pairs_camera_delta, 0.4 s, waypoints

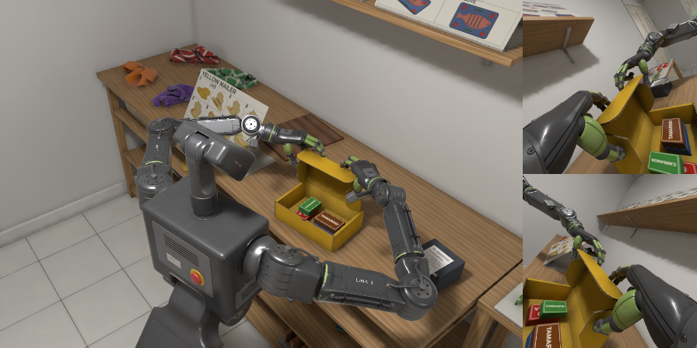R 274 20 1566, -23 29 93, -19 -95 25, 83, tips 16 -1 125, 23 99 125, 7 95 125, -10 40 65, -22 39 60. L 158 -47 1657, 57 75 33, -79 39 47, 82, tips 13 1 124, 22 -101 124, 7 -91 125, -10 -41 63, -21 -40 58. Base. Camera 2022, 0 -79 -61

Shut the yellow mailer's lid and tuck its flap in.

R: position x=-32 y=+39 z=-1 rotation rx=+8.7 ry=-0.8 rz=-11.4 grip=-16 thumb thumb_x=+0 thumb_y=+4 thumb_z=+1 index index_x=+1 index_y=-6 index_z=+1 middle middle_x=+0 middle_y=-3 middle_z=+0 ring ring_x=+0 ring_y=+1 ring_z=+1 little little_x=+1 little_y=+0 little_z=-1 | L: position x=-22 y=+49 z=-8 rotation rx=+9.0 ry=+11.0 rz=-1.7 grip=-15 thumb thumb_x=+1 thumb_y=-4 thumb_z=+1 index index_x=+1 index_y=+10 index_z=+2 middle middle_x=+0 middle_y=+1 middle_z=+0 ring ring_x=+0 ring_y=+0 ring_z=+0 little little_x=+0 little_y=+0 little_z=+0 | base forward=+0 left=+0 turn_left=+0.0
